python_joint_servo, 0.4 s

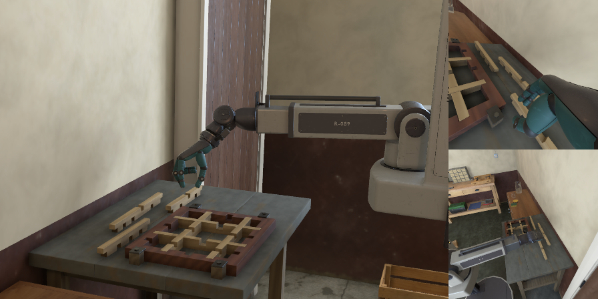R joints -11 88 78 30 -58 -24, 659 226 87, -12 25 -96, 86 51 2, 30, tips 15 25 122, 24 70 123, 6 70 123, -8 32 79, -18 32 70. Torso joints 656. Base. Camera -90 1948 614, 34 -91 -22, -93 -36 3
arm.servo_j([-0.192, 1.531, 0.078, 0.515, -1.006, -0.417])
arm.gripper.move(0.030)
arm.move_thumb(0.015, 0.025, 0.122)
arm.move_index(0.024, 0.070, 0.123)
arm.move_middle(0.006, 0.070, 0.123)
arm.move_ring(-0.008, 0.032, 0.079)
arm.move_little(-0.018, 0.032, 0.070)
torso.move(0.656)
base.move(0.000, 0.000, 0.000)

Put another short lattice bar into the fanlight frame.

arm.servo_j([-0.158, 1.513, 0.073, 0.409, -0.877, -0.071])
arm.move_ring(-0.008, 0.031, 0.078)
arm.move_little(-0.018, 0.032, 0.071)
